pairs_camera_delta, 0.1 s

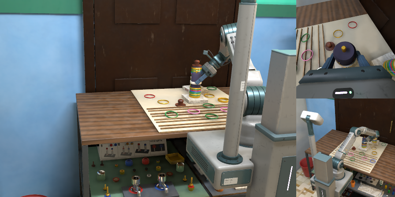R 276 -103 1868, -73 66 17, -7 -32 95, 65. Base. Camera 599, 3 -95 -31

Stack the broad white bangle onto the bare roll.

position x=+0 y=+17 z=+6 rotation rx=+0.1 ry=+0.1 rz=-0.1 grip=-7 | base forward=+0 left=+0 turn_left=+0.0
